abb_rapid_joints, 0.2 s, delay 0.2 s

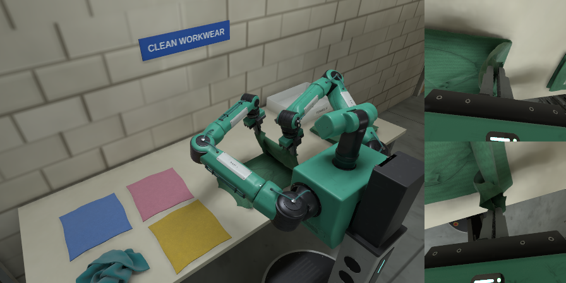R joints 119 20 -89 126 -57 99 -76, 332 -68 217, -1 -29 -96, 1 -96 29, 3. L joints 104 17 -87 90 108 -80 75, 570 -62 213, 0 -31 -95, 1 -95 31, 8. Torso joints 506. Base. Camera -326 789 1025, 69 -43 -58, -56 -83 -5
T_ROB_R: MoveAbsJ [119.3,20.1,-89.0,126.1,-56.6,99.3,-76.2], vmax, fine, tool0;
T_ROB_R: g_MoveTo 2.7;
T_ROB_L: MoveAbsJ [104.2,17.4,-86.8,90.3,108.2,-79.6,74.5], vmax, fine, tool0;
T_ROB_L: g_MoveTo 7.5;
Set_torso [505.9];
Set_base [0.0,0.0,0.0];

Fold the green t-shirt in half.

T_ROB_R: MoveAbsJ [117.8,9.2,-91.7,119.7,-58.0,97.9,-73.2], vmax, fine, tool0;
T_ROB_R: g_MoveTo 3.3;
T_ROB_L: MoveAbsJ [101.0,26.2,-86.4,97.0,107.2,-77.3,71.9], vmax, fine, tool0;
T_ROB_L: g_MoveTo 5.3;
Set_torso [507.0];
Set_base [0.0,-0.2,0.0];
